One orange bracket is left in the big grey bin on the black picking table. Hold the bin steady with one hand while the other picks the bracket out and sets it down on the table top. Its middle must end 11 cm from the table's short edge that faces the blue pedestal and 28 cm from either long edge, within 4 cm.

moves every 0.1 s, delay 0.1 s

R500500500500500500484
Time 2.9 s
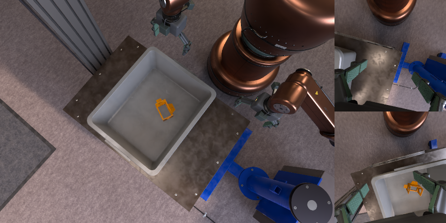C578 R506682361500600500580500440138e485640445 L594702287500600500580500440138e671671260

R498500500 L493499502500501501500e494495498
R494501501499500499473e502491508 L482498505499502501497e486487495
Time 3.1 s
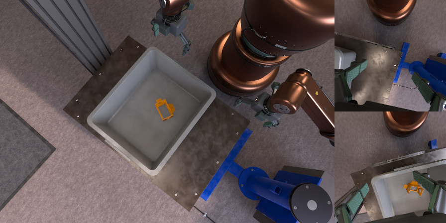C578 R506682361500600500580500440135e485640445 L594702287500600500580500440138e671671260

R488502501498500498500e504483515 L466496508498504502500e472474492
R483504502497500496475e506474521 L451495512497506503495e461461490
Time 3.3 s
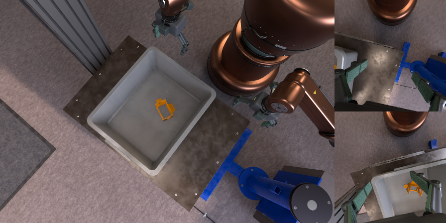C578 R505682361500600500580499440120e485639445 L591702288500600500579500438136e670670259

R478505502496500496500e508474523 L440494514496508505500e452452491
R474506502496500495481 L434495516496508505500e448448494
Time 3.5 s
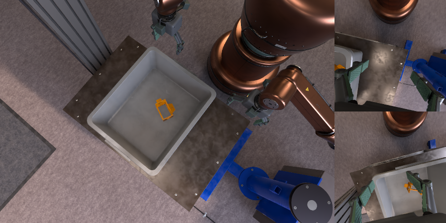C578 R502683361503600498580497440101e486636448 L582701290498600498577500436133e664664258

R470507503495501494500 L432494516496508506500e446456501
R468507503495501494480 L431494516496508506495e444472509
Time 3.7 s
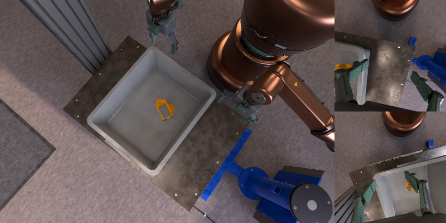C578 R498684361506600496580493440092e487632452 L571701292496600496574500432133e655656256

R466508503494501494500 L431493516496509506500e445486516
R466508503494500494484 L431494516496509506496e445494520
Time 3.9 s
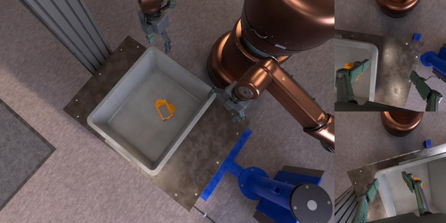C578 R492686362510599493579488440076e489630455 L560700295493600493570500429128e645650257

R466508503495500494500 L430494517496509506500e447495523
R467509503495500494480 L430494517496509507497e448495525
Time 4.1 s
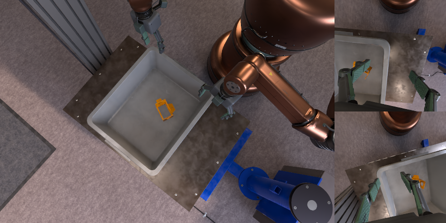C578 R487687362514599490578483440068e490629457 L549699297490599492567501425125e636648261

R468510501495501494500 L430497517496509507500e451495528
R470512501494501494500 L430501515496509507500
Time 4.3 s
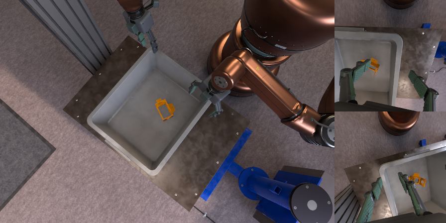C578 R481688363517598487578479441052e490630458 L537698300487599490563501422122e627647265

R473513501494501494500 L433511513495510507500
R476515500495500494500 L437523509495511507500
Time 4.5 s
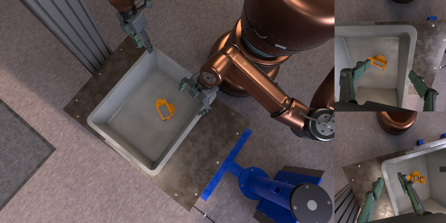C578 R476690363521596484576473441052e490632459 L526698303483598489559501419122e619646270

R481517499496500494500 L445535505495511507500
R487517497496500495500 L456544500496510507497
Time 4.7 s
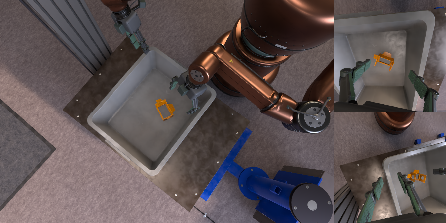C578 R472693363525595481575469442052e490635459 L515702304479597488554501416122e612647275

R492517497497501496500 L468545497496508507500
R497515497497501498500 L479542495497506506500e497521509
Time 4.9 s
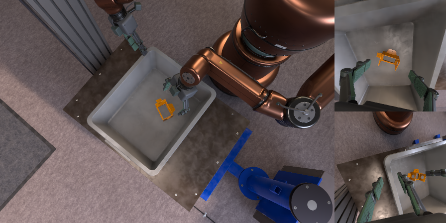C578 R470696362528594479574465442052e489638458 L508709304476596487549500413121e608650279

R500511498498500499500 L487530496498504504500
R501506499 L494518498499503503500
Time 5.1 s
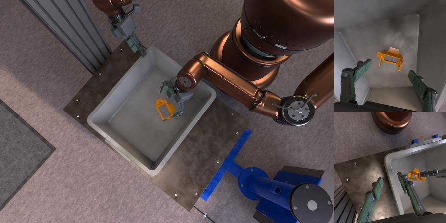C578 R469699362529593477573463443052e490641458 L504717303472595486546500411119e607654282

R501502500500500500500
hold
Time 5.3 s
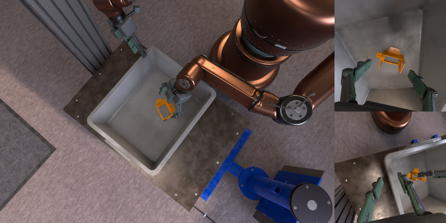C578 R469700362529593477573463443052e490641458 L503719303471595486545500410119e607655282

hold
R501500500
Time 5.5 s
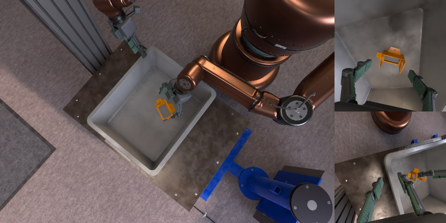C578 R469700362529593477573463443052e490641457 L503719303471595486544500410119e607655282

R502506498 L499504499
R505512496 L498510498
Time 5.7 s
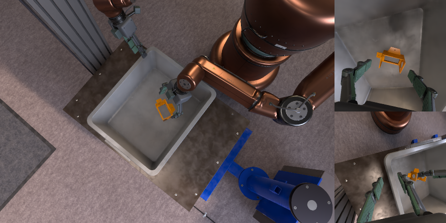C578 R470700362529593477573463443052e490641457 L503719303471594486544500410119e607656282

R507519495 L496517497
R508522494 L494523496
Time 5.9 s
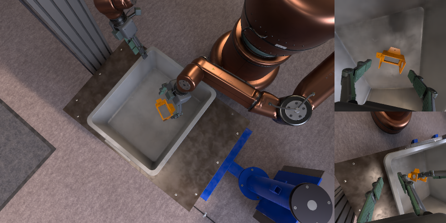C578 R470702361529593477573463443052e489642457 L503721302471595486544500410119e607656282

R507521495 L493524496500499500500
R506516496500500500460 L493525496
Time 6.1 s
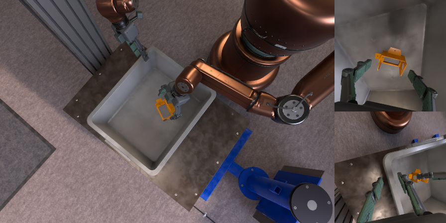C578 R472706360529593477573463443052e490644457 L502725302471595486544500410119e607658283

R504511497500500500460 L494522497
R503507498500500500460 L495520497
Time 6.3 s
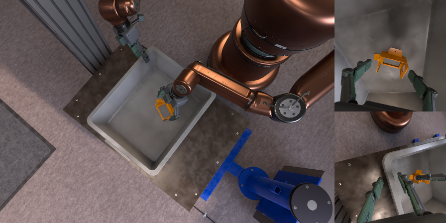C578 R472709359530593477573463443050e490646456 L501729301471595486545500411119e606660285

R501503499499500500460 L496516498
R501501500499500500461 L496512498499500501460
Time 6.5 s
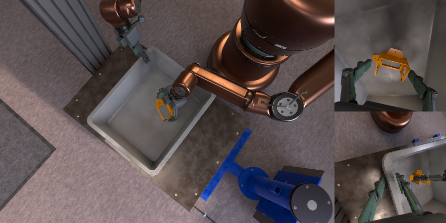C578 R473710359530593477573463443035e490647456 L500732301471595486545500411119e605662287

L497508498499500500460
L498505499500500500460
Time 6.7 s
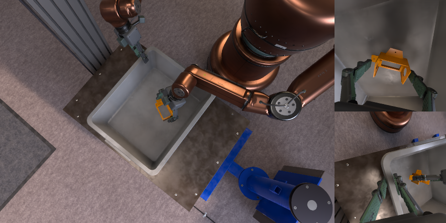C578 R473710359530593477573462443024e490647456 L499734300471595485545500411118e605663288

L499503500500500500460
L500501500500500500460
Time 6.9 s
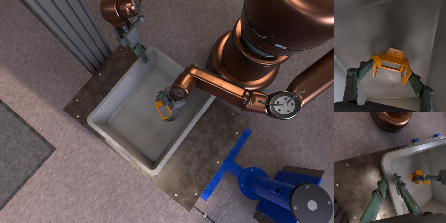C578 R473710359530593477573462443024e490647456 L499735300471595485545500411105e604663288

L501500500500500500460
L501500500500500500460
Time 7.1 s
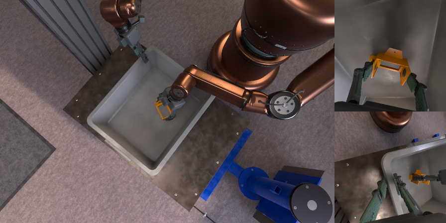C578 R473710359530593477573462443024e490647456 L499736300471595485545500411092e604663289

L501500500500500500490
L500500500500500500490
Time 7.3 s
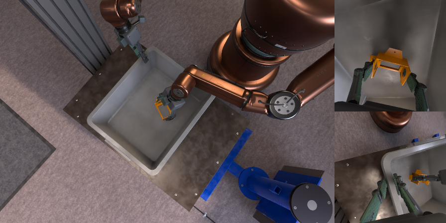C578 R473710359530593477573462443024e490647457 L499736300471595485545500411091e604663289

L500500500500500500490
hold
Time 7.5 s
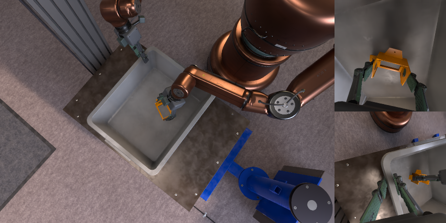C578 R473710359530593477573462443024e490647457 L499736300471595485545500411091e604663289

hold
L500487500e500491495
L500473500e500484492
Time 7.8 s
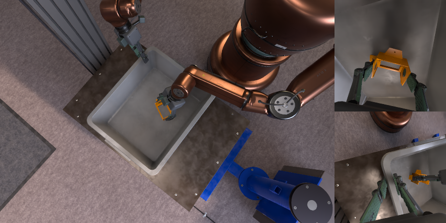C578 R473710359530593477573462443024e490647457 L499735300471595485545500411091e604663289

L501453499e500474487
L502440498e501469487
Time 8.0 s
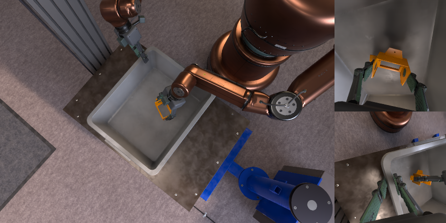C578 R473710359530593477573462443024e490647457 L499731300471594485545500411091e604662287

L504431496e502464486
L506427493e503462485
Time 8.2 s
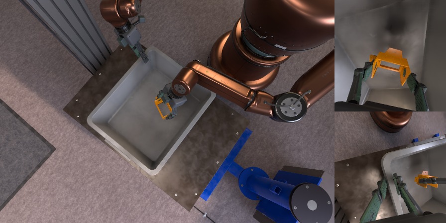C578 R473710359530593477573462443024e490647457 L499721300471594485545500411091e604657285

L511428487e508463482
L517432480e514465479
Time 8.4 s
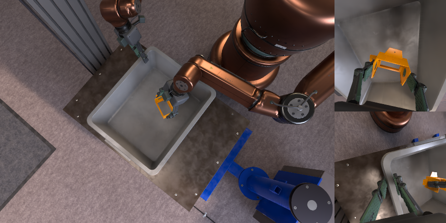C578 R473710359530593477573462443024e490647457 L500709299471594485545500411091e605651283

L526440469e524470473
L534449460e532475469
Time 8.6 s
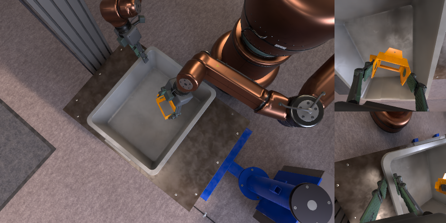C578 R473710359530593477573462443024e490647457 L503698295471594485545500411091e607645279

L540463452e541483466
L544476447e546490466
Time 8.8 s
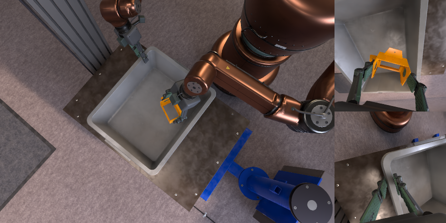C578 R473710359530593477573462443024e490647457 L508690289470594485545500411091e611641274

L547487444e550496468
L548495443e553499470
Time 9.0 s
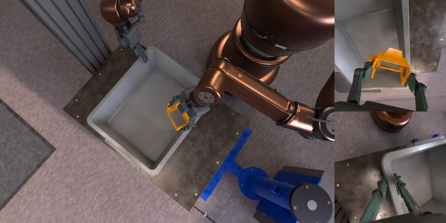C578 R473710359530593477573462443024e490647457 L516686280471594485545500411091e619638269

L548502443
L548508444
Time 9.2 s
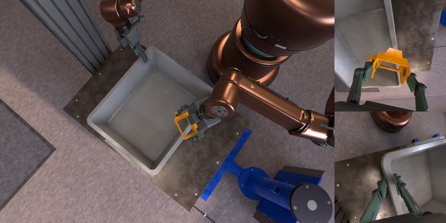C578 R473710359529593477573462443024e490647457 L523685271471594485545500411091e627638263

L546518446
L543529450
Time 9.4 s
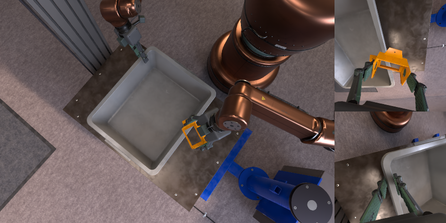C578 R473710359529593477573462443024e490647457 L531687261471595485545500411091e636639259

L537542457500500500500
L530553464e535523494
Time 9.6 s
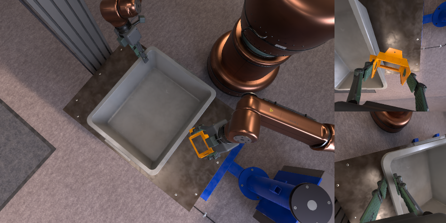C578 R473710359529593477573462443024e490647457 L538692253471595486545500411091e644641257

L523562474
L516568483
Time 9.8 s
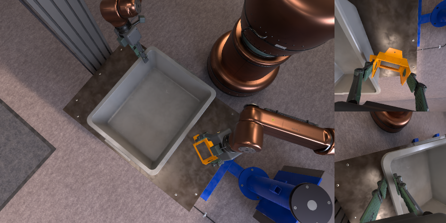C578 R473710359529593477573462443024e490647457 L543701247471595486545500411091e650645255

L510568489
L506565494
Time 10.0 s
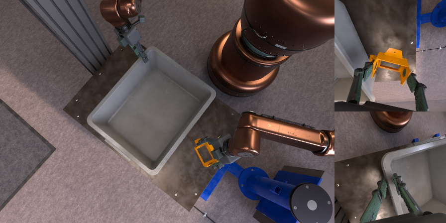C578 R473710359529593477573463443024e490647457 L545712244471595486545500411091e654650255

L504556496
L503545498
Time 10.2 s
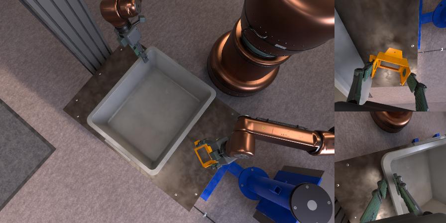C578 R473710359529593477573463443024e490647457 L546723243471595486545500411091e655656256

L502528499
hold
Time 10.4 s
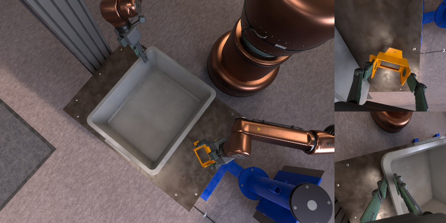C578 R473710359529593477573463443024e490647457 L547730243471595486545500411091e655660258

hold
L500500500
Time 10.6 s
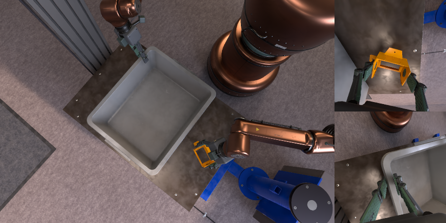C578 R473710359529593477573463443024e490647457 L547732243471595485545500411091e655662258

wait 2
L500506500e499500500
L500512500e499503501
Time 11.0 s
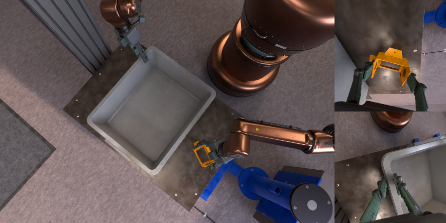C578 R473710359529593477573463443024e490647457 L547733243471595485545500411091e655662258

L500516500
L500514500
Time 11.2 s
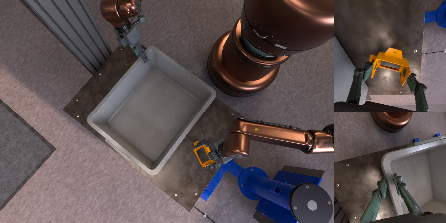C578 R473710359529593477573463443024e490647457 L547734243471595485545500411091e655662258

L500509501
hold
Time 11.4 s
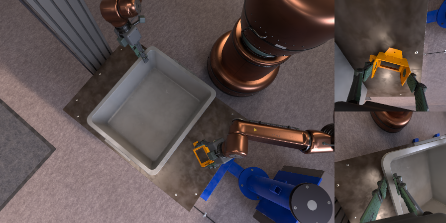C578 R473710359529593477573463443024e490647457 L547737243471595486545500411091e655664259

hold
hold
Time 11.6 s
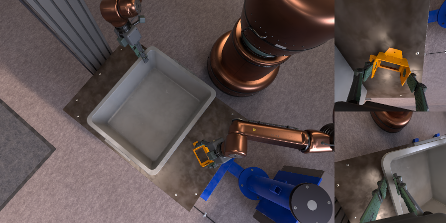C578 R473710359529593477573463443024e490647457 L547738243471595485545500411091e655664259

L501501500500500500514
L501501500500500500509
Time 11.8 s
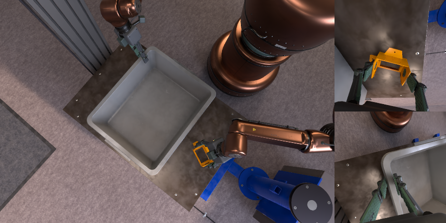C578 R473710359529593477573463443024e490647457 L547738243471595485545500411091e655664259

hold
hold
